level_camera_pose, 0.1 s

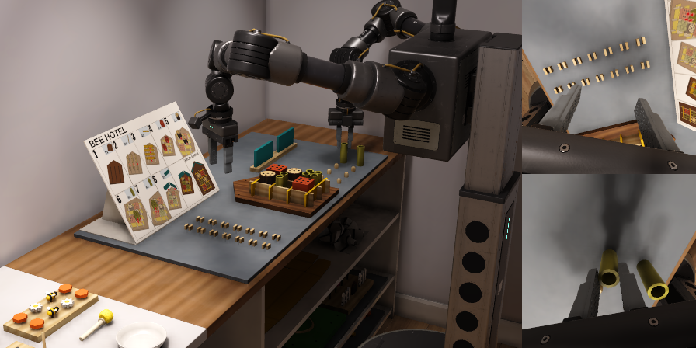R 281 855 2455, -1 100 0, 100 1 3, 24. L -104 722 1914, 0 100 0, -53 0 85, 68. Base. Camera 1681, 0 36 93, 100 0 0
R570714864499600500600501503024 L474681728500600500447500585068 B500500500

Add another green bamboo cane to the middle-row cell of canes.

R570712864499600500600501503018
